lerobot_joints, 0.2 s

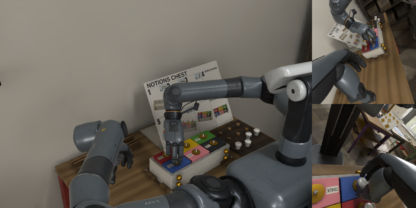R joints 86 42 -76 87 131 -83 -87, 496 0 119, 0 0 -100, -83 56 0, 29, tips 17 24 123, 26 69 125, 6 70 125, -13 40 66. L joints 91 116 -83 136 125 -51 -28, 439 261 209, 1 0 -100, -52 85 0, 66, tips 17 -6 124, 27 -88 125, 6 -88 125, -13 -40 67. Torso joints 589. Base. Camera -333 623 936, 73 -47 -50, -54 -84 0
{"right_j1.pos": 86.2, "right_j2.pos": 41.7, "right_j3.pos": -76.2, "right_j4.pos": 87.2, "right_j5.pos": 131.0, "right_j6.pos": -83.4, "right_j7.pos": -87.1, "right_grip.pos": 30, "right_thumb_x.pos": 16.9, "right_thumb_y.pos": 23.9, "right_thumb_z.pos": 123.4, "right_index_x.pos": 25.5, "right_index_y.pos": 69.2, "right_index_z.pos": 124.6, "right_middle_x.pos": 5.6, "right_middle_y.pos": 69.7, "right_middle_z.pos": 124.6, "right_ring_x.pos": -13.1, "right_ring_y.pos": 40.2, "right_ring_z.pos": 66.4, "left_j1.pos": 90.5, "left_j2.pos": 116.3, "left_j3.pos": -82.9, "left_j4.pos": 136.0, "left_j5.pos": 125.2, "left_j6.pos": -50.7, "left_j7.pos": -27.8, "left_grip.pos": 68, "left_thumb_x.pos": 16.6, "left_thumb_y.pos": -5.7, "left_thumb_z.pos": 123.8, "left_index_x.pos": 27.3, "left_index_y.pos": -87.8, "left_index_z.pos": 125.0, "left_middle_x.pos": 5.6, "left_middle_y.pos": -87.6, "left_middle_z.pos": 124.5, "left_ring_x.pos": -13.1, "left_ring_y.pos": -40.3, "left_ring_z.pos": 66.5, "t1.pos": 589.1, "forward.pos": 0.0, "left.pos": 0.0, "turn_left.pos": 0.0}

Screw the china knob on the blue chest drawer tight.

{"right_j1.pos": 86.3, "right_j2.pos": 41.5, "right_j3.pos": -76.5, "right_j4.pos": 87.0, "right_j5.pos": 130.8, "right_j6.pos": -83.5, "right_j7.pos": -86.8, "right_grip.pos": 30, "right_thumb_x.pos": 17.0, "right_thumb_y.pos": 23.7, "right_thumb_z.pos": 123.4, "right_index_x.pos": 25.4, "right_index_y.pos": 69.0, "right_index_z.pos": 124.6, "right_middle_x.pos": 5.6, "right_middle_y.pos": 69.6, "right_middle_z.pos": 124.6, "right_ring_x.pos": -13.2, "right_ring_y.pos": 40.2, "right_ring_z.pos": 65.9, "left_j1.pos": 90.5, "left_j2.pos": 116.2, "left_j3.pos": -83.0, "left_j4.pos": 135.9, "left_j5.pos": 125.3, "left_j6.pos": -50.7, "left_j7.pos": -28.0, "left_grip.pos": 69, "left_thumb_x.pos": 16.8, "left_thumb_y.pos": -5.7, "left_thumb_z.pos": 123.8, "left_index_x.pos": 27.8, "left_index_y.pos": -88.4, "left_index_z.pos": 125.0, "left_middle_x.pos": 5.6, "left_middle_y.pos": -87.6, "left_middle_z.pos": 124.5, "left_ring_x.pos": -13.2, "left_ring_y.pos": -40.3, "left_ring_z.pos": 66.6, "t1.pos": 589.2, "forward.pos": 0.0, "left.pos": 0.0, "turn_left.pos": 0.0}
